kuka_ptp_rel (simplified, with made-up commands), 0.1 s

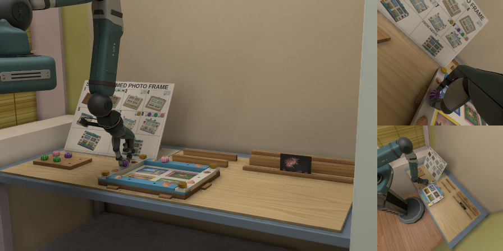R joints -18 68 125 -50 -2, 438 138 860, 2 -2 -100, 94 34 1, 12, tips 15 26 124, 16 61 124, 7 44 63. Torso joints 845. Base. Camera -268 -1136 1259, 60 78 -19, 79 -61 -1

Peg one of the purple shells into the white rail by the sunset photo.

PTP_REL {A1 0.03, A2 0.18, A3 -0.31, A4 0.15, A5 -0.03}
GRIP(0.0)
